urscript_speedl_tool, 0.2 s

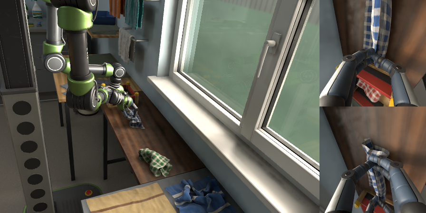R -74 762 1235, 44 88 19, -81 48 -34, 0, tips 0 -3 144, 12 1 145, -12 6 146. L -140 762 1380, 46 86 21, -78 51 -36, 0, tips 0 6 145, 12 -3 147, -12 -3 146. Base. Camera 822, 5 48 88, 99 -10 0

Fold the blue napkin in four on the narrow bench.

speedl(in_tool([0.002, 0.077, 0.017, 0.11, 0.00, 0.00]), a=5) # right
rq_move(255) # right
set_thumb([0.000, 0.000, 0.000]) # right
set_index([0.000, 0.000, 0.000]) # right
set_middle([0.000, 0.000, 0.000]) # right
speedl(in_tool([0.002, 0.076, 0.012, 0.05, -0.03, 0.02]), a=5) # left
rq_move(255) # left
set_thumb([0.000, 0.000, 0.000]) # left
set_index([0.000, 0.000, 0.000]) # left
set_middle([0.000, 0.000, 0.000]) # left
set_base([0.000, 0.000, 0.00])
